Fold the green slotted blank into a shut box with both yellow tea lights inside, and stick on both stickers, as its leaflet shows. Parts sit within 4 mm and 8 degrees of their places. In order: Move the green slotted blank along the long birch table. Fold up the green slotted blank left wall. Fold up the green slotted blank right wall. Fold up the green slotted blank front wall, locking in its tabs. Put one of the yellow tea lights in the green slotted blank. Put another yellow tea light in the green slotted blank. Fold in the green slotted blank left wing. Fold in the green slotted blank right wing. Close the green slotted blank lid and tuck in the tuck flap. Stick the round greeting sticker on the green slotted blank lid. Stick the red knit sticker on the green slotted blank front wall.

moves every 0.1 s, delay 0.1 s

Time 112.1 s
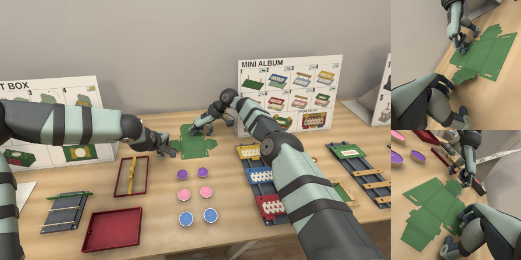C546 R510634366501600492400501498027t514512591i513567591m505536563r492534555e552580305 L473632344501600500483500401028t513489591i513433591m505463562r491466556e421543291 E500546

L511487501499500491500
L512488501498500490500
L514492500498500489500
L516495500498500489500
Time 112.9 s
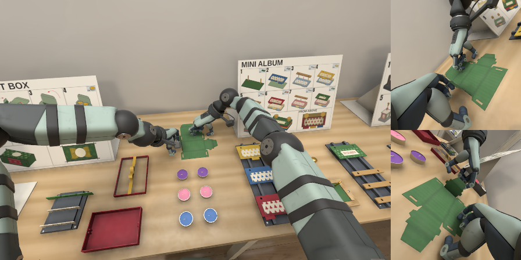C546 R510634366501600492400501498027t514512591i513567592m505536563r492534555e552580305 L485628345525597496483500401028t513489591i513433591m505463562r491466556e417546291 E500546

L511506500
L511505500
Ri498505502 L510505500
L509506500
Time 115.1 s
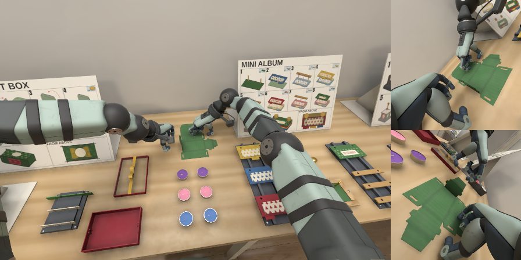C546 R510634366501600492400501499028t513511591i513567591m505536563r492534555e552580305 L479622344522598496483500401028t513489591i513432592m505463562r491466556e413543286 E500546

hold
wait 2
L501501500
hold
L501500500
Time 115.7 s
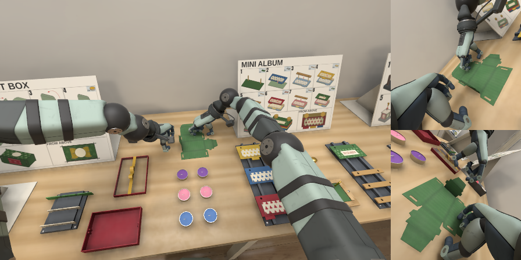C546 R510634366501600492400501499028t513511591i513567591m505536563r492534555e552580305 L479622345522598496483500401028t513489591i513432592m505463562r491466556e414543287 E500546

hold
hold
R502488497500504499500 L500493511502514505500
R503474495500509499500 L500487521504527508500
R504474493501516498500i500500499 L501487521504529507500
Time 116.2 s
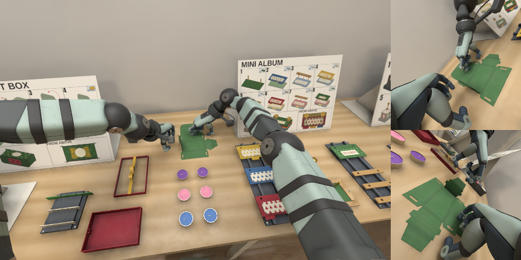C546 R510631365501600492400501502030t513511591i512571594m505536563r492534555e554573305 L479620347517598495471500404028t513489591i513432592m505463562r491466556e415542286 E500546

R507484491501522499500i500497498 L502491514503524505500
R510490491501525499500i501496498 L503494511502522504500
R512494491501529499500 L506497512501524503500
R514498490502535498500 L510501513501529502500
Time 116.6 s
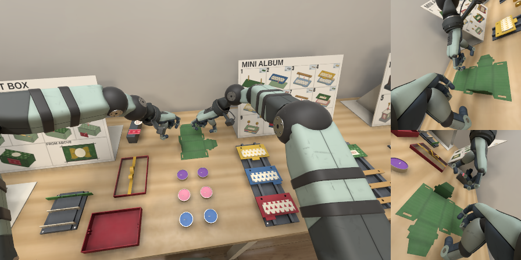C546 R513624363500600493406503534028t513511591i513568592m505536563r492534555e548547298 L480617354508600494439500421028t513489591i513432592m505463562r491466556e419543289 E500546

R516499489502540498500e476457472 L513504514500533501500
R516498488503542498500e484463472 L514505514500536501500
R516498488503542498500e495468474 L515508512500535501500
R516498487502542498500e498476478 L514513511500531501500
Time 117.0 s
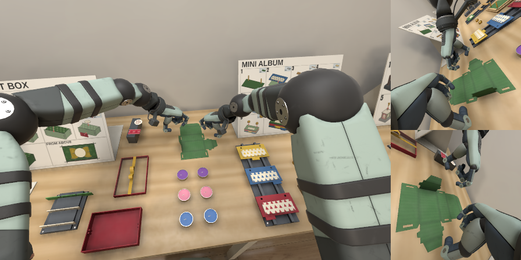C546 R519623359499600497440501580028t513511591i513567592m505536563r492534555e541530286 L485619361502600491409499459028t513489591i513432592m505463562r491466556e431549297 E500546

R514502489502536498500e498487487 L510517508500523500500
R509511492502525498500e499499499 L504519503
R505514496501514499500e501506507 L500516500
R503510497500508499500e503506507 L499510499500500500500
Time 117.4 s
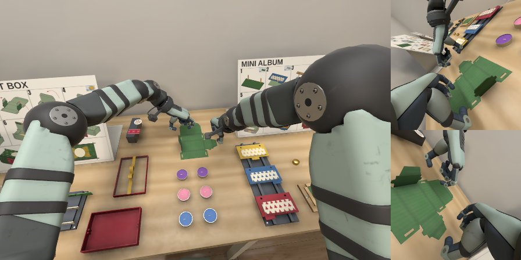C546 R523625356499600500481500598028t513511591i513567592m505536563r492534555e541527283 L488626363500600491401498484028t513489591i513432592m505463562r491466556e438557301 E500546

R502504498e503504505 L500505498
hold
R500500499500500500500
R500500499
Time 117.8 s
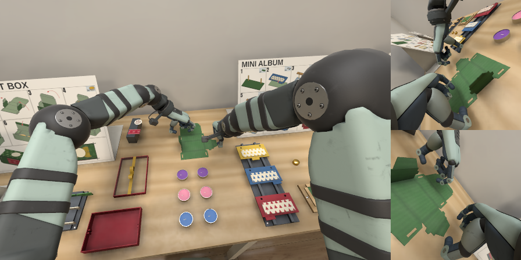C546 R524627356500600500486500599028t513511591i513567592m505536563r492534555e541527284 L488628363500600491401498485028t513489591i513432592m505463562r491466556e439558302 E500546

hold
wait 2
R501499498 L500498498
hold
hold
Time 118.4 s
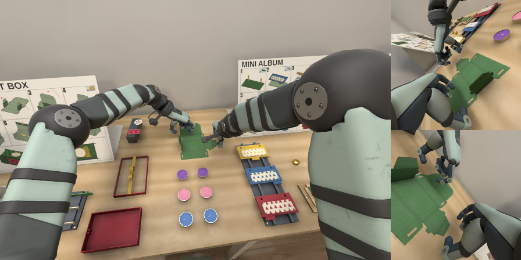C546 R524627355500600500486500599028t513511591i513567592m505536563r492534555e542527284 L488628363500600491401498484028t513489591i513432592m505463562r491466556e438558302 E500546

hold
R499509498500501500500 L500508499
R498518496 L500516499
R498517496500501500500 L500516499
R500510498 L501510499
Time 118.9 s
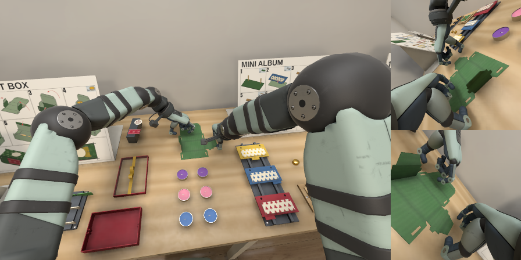C546 R523632355500600500487500599028t513511591i513567592m505536563r492534555e540530286 L488632363500600491401498484028t513489591i513432592m505463562r491466556e439561302 E500546

R500506499 L501506498501499500500
R501506498 L500506498
R501507498 L500504499500500500500
Rt501500500
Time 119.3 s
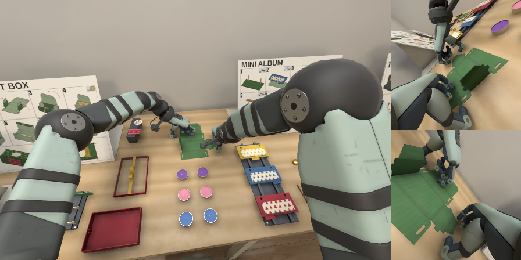C546 R523634355500600501488499599028t513512590i513567591m505536563r492534555e540531287 L488635364500600492401499484028t513489591i513432591m505463562r491466556e439562303 E500546

hold
hold
L500504499
L500505499i500500501
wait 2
Rt501503500i500497500
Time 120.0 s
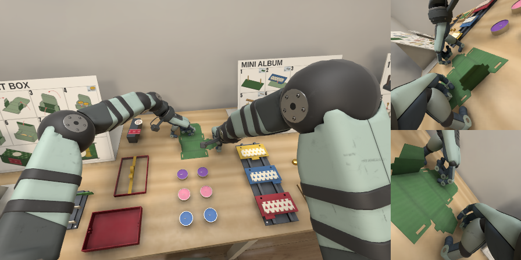C546 R523634356500600501488499599028t513512590i513567591m505536563r492534555e540531288 L488635364501600492401499484028t513489591i513433591m505463562r491466556e439563304 E500546

Rt501505500i500495500
Li499500502
Ri501495500
R500506499i501496501
Ri500500501
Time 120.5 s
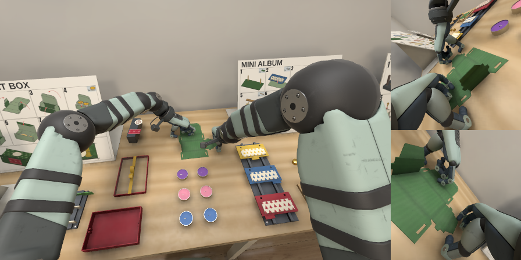C546 R524634356500600500488500599023t513514590i514563591m505536563r492534555e540531288 L488635364501600492401499484028t513489591i513433591m505463562r491466556e439563304 E500546

Rt501503501
Rt500503501 Lt500499500
Rt501503501 Li499499502
Rt501503501
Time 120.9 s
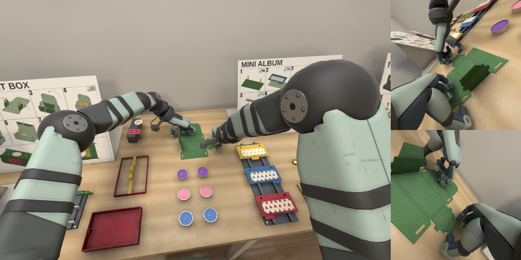C546 R523634356500600501488499599020t513517590i514563591m505536563r492534555e540531288 L488635364501600492401499484027t513488591i513434591m505463562r491466556e439563304 E500546

Rt501504501
Lt500501500
Li499498503
hold
Rt501503500
hold
Rt500499501 Li499497502
Rt500501500i500498500m500500499r500500499
Rt500503499i500495499m500500497r500500497
hold
R500503498m500500497
R499498498i500496500m500500497r500500498
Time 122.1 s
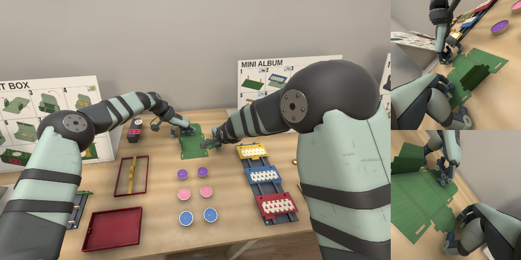C546 R524634356500600501488499599018t514519589i514563590m505536560r492534553e540531288 L488635364501600492401500484028t513489591i513433591m505463562r491466556e439563304 E500546

R499494498 Li499497502
R498491498m500500497r500500498 L499505499i499496502
R497490498t501502500i501497499r500500498
R496490498i500498500m500500498
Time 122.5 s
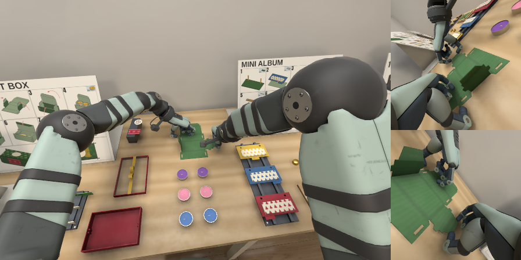C546 R523631355500600500488500599015t513521589i514561591m505536557r492534551e540529285 L488635364501600491401500484028t513489591i513434591m505463562r491466556e438562303 E500546

R495491499t500499501m500501499r500501499
R495490500t500500501i500499500m500501500
R494490499t500501500i500498500m500500501r500501500
R493490498t500501501i500498501m500499507r500499506e501497497 Li498496502
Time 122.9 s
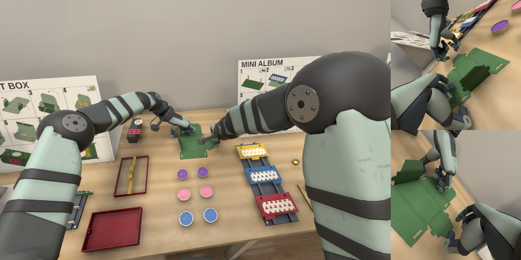C546 R521627354500600500488500599015t514521590i514560591m505537556r492535550e539527283 L488635364501600491401500484028t513489591i513433591m505463562r491466556e439562303 E500546

R492492499t501503500i501496501r500499506e503498499
R491493499t501503500i501496500m500500505e503499500
R493496499i501495500e501500500
R496498499t500502500i500495500
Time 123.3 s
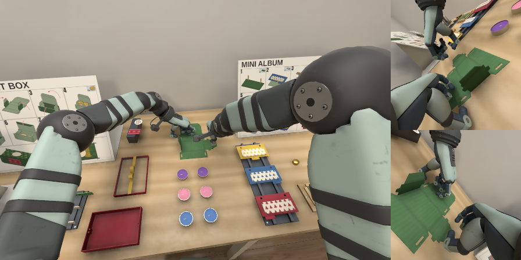C546 R517624354500600500487500599009t515524590i515556592m505536562r492534555e540526282 L488635364501600491401500484028t513489591i513433591m505463562r491466556e439562303 E500546

Rt500502500i500495500
Rt500502500i500495500
Rt500502500i501495500 L500500499500500500500
Rt500502500i501495500
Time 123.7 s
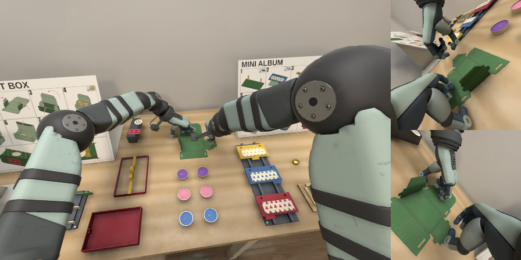C546 R517624354500600500488500599004t515527590i515550592m505536562r492534556e540526282 L488635364501600491401500484028t513489591i513433591m505463562r491466556e438562303 E500546

Rt500503500i501495500
Rt500503500i501495500 L501501499
Rt500504500i500496500
Rt500504500
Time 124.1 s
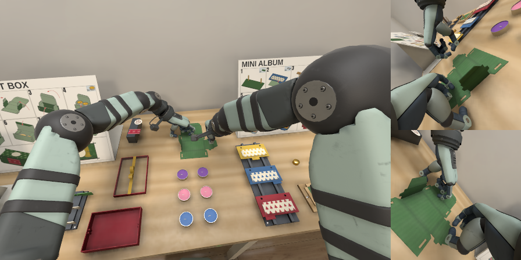C546 R517624354500600500488500599000t515529590i516544592m505536562r492534556e540526282 L488634364502600491401500484029t513489591i513431592m505463562r491466556e438562303 E500546

Rt499501500i499504500 Li499498500
R503502499t500496500i499508500 L501502499i499499500
R505504500t500492500i499511499 L501503499500501501500
R507506500500501500500t500490500i499512499 L501504499
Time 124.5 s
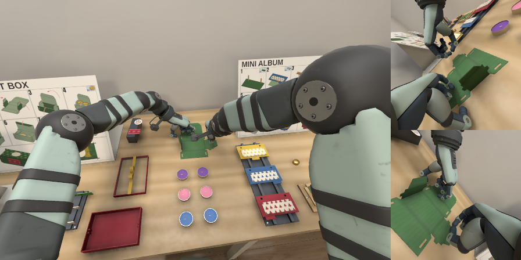C546 R517624354500600500488500599000t514530591i515548592m505536562r492534556e540526282 L488634364501600491401500484029t513489591i513431592m505463562r491466556e439562303 E500546

R507506500t499490499i498512500 L501505499500501502500i499499500
R507507500500501500500t499489500i498512500 L501505499500501502500i499499501
R507506501500501500500t499490501i499510500 L501506499499501502500i499499501
R507506501t499492501
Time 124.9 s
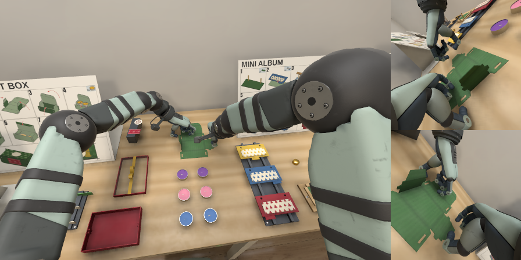C546 R520627354500600500489500599019t514518590i514562591m505536562r492534556e541528284 L489635364500600492401499486028t513489591i513433591m505463562r491466556e440563303 E500546

R506506500500501500500
R506507500 Lt500499500
R506506500500501500500 Li499498502
R505504501
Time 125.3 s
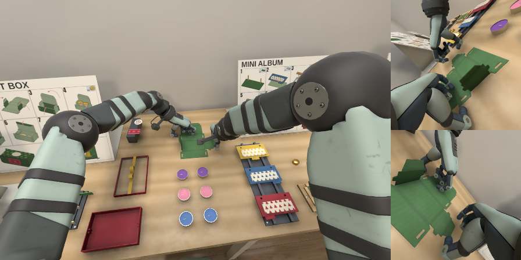C546 R522630354500600500490500600028t513512591i514567591m505536562r492534556e542529286 L489635364500600491401499486028t513489591i513433590m505463562r491466556e440563304 E500546

Li499498503
hold
R500500499
R500503499
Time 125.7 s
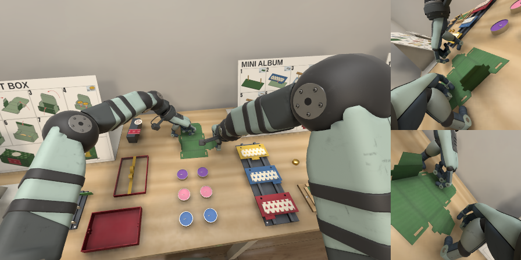C546 R523631355500600500491500600028t513512591i514567591m505536562r492534556e542529286 L489635364500600491401499486027t513488591i513434591m505463562r491466556e440563304 E500546

R500506499
R500508500 Li499496503
R500507500
R500505500 Li498496503
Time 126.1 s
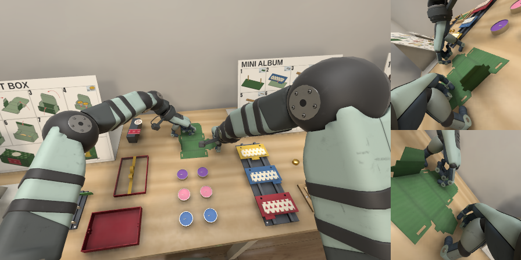C546 R523633355500600500491500600028t513511591i514567591m505536562r492534556e542531287 L489635364500600491401499486027t513488591i513434591m505463562r491466556e440563304 E500546

hold
hold
Rt500502500i499499501
R500502501t501505500i500496501 Li499496503
Rt501506500
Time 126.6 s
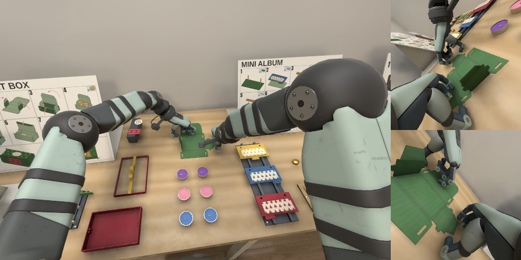C546 R523633355500600500491500600026t513513591i513566591m505536562r492534556e542531288 L489635365500600491401499486027t513488591i513433591m505463562r491466556e440563304 E500546

Ri501495500
Ri500495500 Li498495503
Ri500495500
Rt499496500i500498500
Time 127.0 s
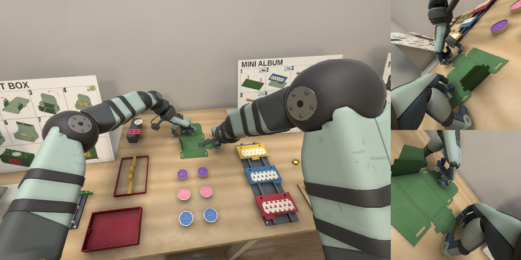C546 R523633355500600500491500600021t513516591i514562591m505536562r492534556e542531288 L489634365500600491401499486027t513488591i513433591m505463562r491466556e440563304 E500546

Rt499499499r500500499
Rt500502499i501496499m500500497r500500498
hold
Rt501504500i501494499r500500497
Rt501504499i501493498m500500497
Rt501505499i501492498r500500498 Li498494502
R500501498t501506499m500500497r500500498
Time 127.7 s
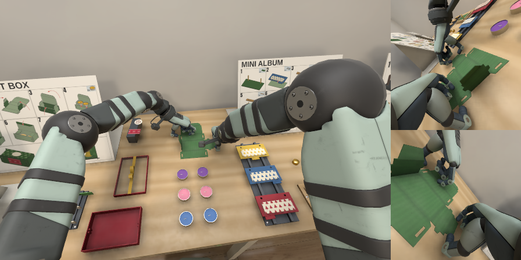C546 R523633355500600500491500600020t513517590i514561591m505537559r492534552e542531288 L489634364500600491401499487027t513488591i513433591m505463562r491466556e440563304 E500546

R500500499m500500497r500500498
Rr500500498
Rm500500498r500500498
Rm500500498r500501498
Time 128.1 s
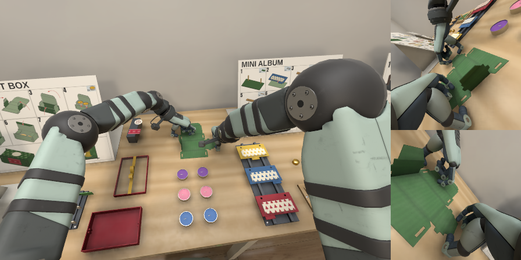C546 R523633355500600500491500600020t513517591i514561591m505537555r492534549e542531288 L489635364500600491401499487027t513488591i513433591m505463562r491466556e440563304 E500546

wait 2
R500499499m500501499r500501499 Li498494503
R500497499 L500507499500501502500
R499495499
R498494499
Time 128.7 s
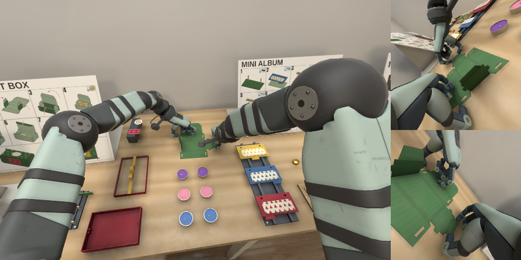C546 R523633355500600500491500600020t513517591i514561592m505538553r492535548e542531287 L489635365500600492401499488027t513488591i513433591m505463562r491466556e441563304 E500546

R497492499
R496491499
R495490499
R494490499
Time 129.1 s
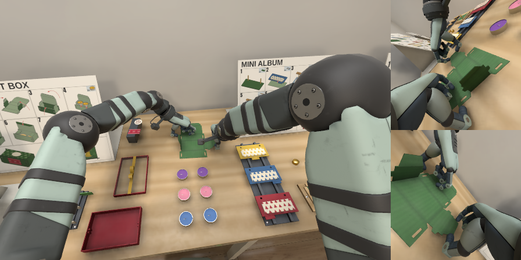C546 R522629355500600500491500600020t513517591i514560592m505538553r492535548e542529285 L489635365500600492401499488027t513488591i513433591m505463562r491466556e440563304 E500546

R492490499
R491491499
R489493499
R489495499
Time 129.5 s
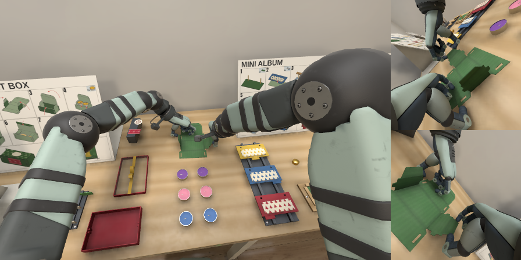C546 R519625355500600500491500600019t513517591i514560591m505538553r492535548e540527283 L489635365500600492401499488027t513488591i513433591m505463562r491466556e441563304 E500546

R492497499
hold
hold
hold
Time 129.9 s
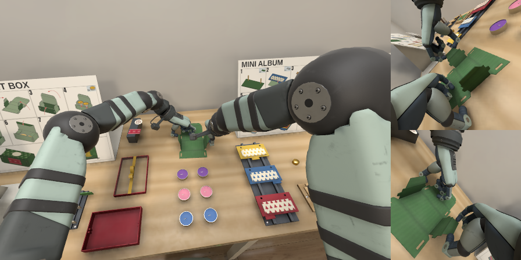C546 R516624355500600500490500600019t513517591i514560591m505538553r492535548e539527283 L489635365500600492401499488027t513488591i513433591m505463562r491466556e441563304 E500546

hold
Rt501503499i501496499
Rt500499500i500499500 Li498493504
Ri500501500
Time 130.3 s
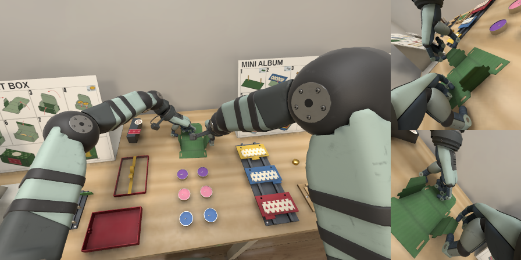C546 R516624355500600500490500600019t513517591i514560591m505538553r492535548e539527283 L489635365500600492401499488027t513488591i513433591m505463562r491466556e441563304 E500546

hold
Rt500498500i500502500 Li498493503
Rt500497500i500504500m500499502r500499502
Rt499495500i499506500m500500505r500499504
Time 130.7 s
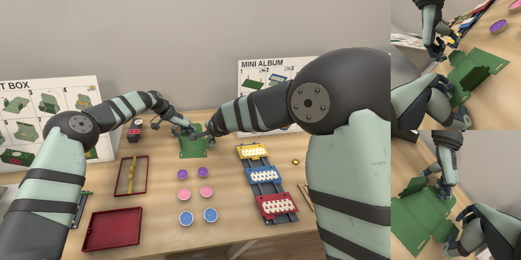C546 R516624354500600500490500600022t513515591i514562591m505538553r492535548e539527283 L489634365500600492401499488027t513488591i513433592m505463562r491466556e441563304 E500546

Rm500500505r500499505
Rt500498500m500500505r500499505
Rm500500505r500499504
R508500499500498500500m500499504
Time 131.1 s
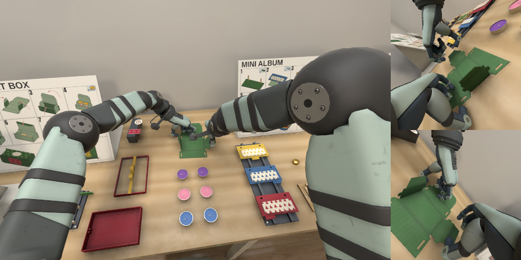C546 R516624354500600500491500600028t512511591i513567591m505537559r492534553e539527283 L489634365500600492401499488027t513488591i513433592m505463562r491466556e441563304 E500546

R522502496500493500500 L501507498
R530505493500490501500r500500501
R530508492500489501500
R522512492500490500500
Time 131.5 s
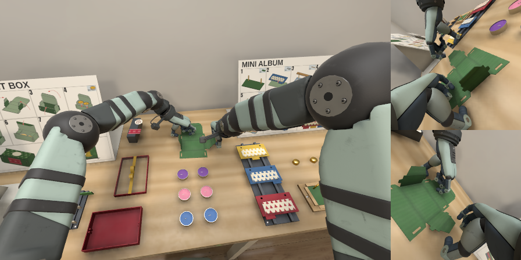C546 R525625352500600500481500598028t513511591i513567591m505536562r492533555e548525283 L489634365500600492401499488027t513488591i513433592m505463562r491466556e441563304 E500546

R511516493500492500500 Li498493502
R500514495500495500500
R493507497500497500500
R490498498499499502500 L500507498
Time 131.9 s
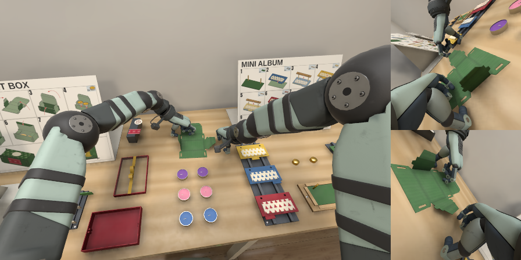C546 R528631350500600500471500596028t513511591i513567591m505536562r492533555e551527286 L489634365500600492401499488027t513488591i513433591m505463562r491466556e441563304 E500546

R489490499498500505500
R489486499498500509500
R488488498497500510500
R487492498496500511500
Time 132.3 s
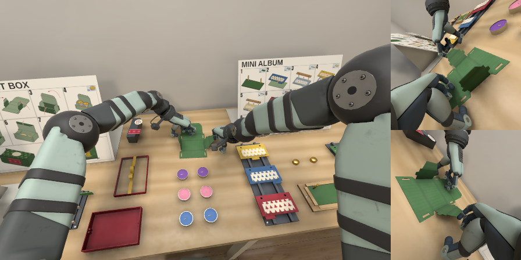C546 R523627349491600498470500595028t513511591i513567591m505536562r492533555e554526285 L489635365500600492401499488027t513488591i513433591m505463562r491466556e441563304 E500546

R485495499496500511500
R486499499497500510500
R486503499498500507500
R487505498
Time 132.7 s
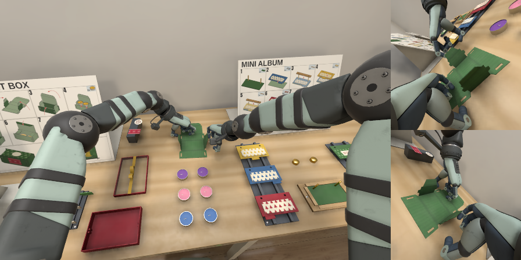C546 R517626349477597493470500595028t513511591i513567591m505536562r492533555e558528286 L489635365500600492401499488027t513488591i513433591m505463562r491466556e441563304 E500546

R489506498 Li498493503
R490506498
R490506499500500501500
R491506499
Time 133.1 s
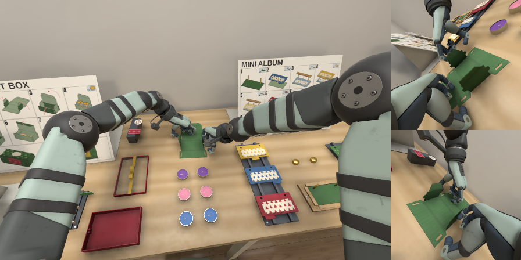C546 R512628348476597492470500595028t513511591i513567591m505536562r492533555e555530288 L489635365500600492401499488027t513488591i513433591m505463562r491466556e441563304 E500546

R492507499
R493508499
R494509499
R496507500
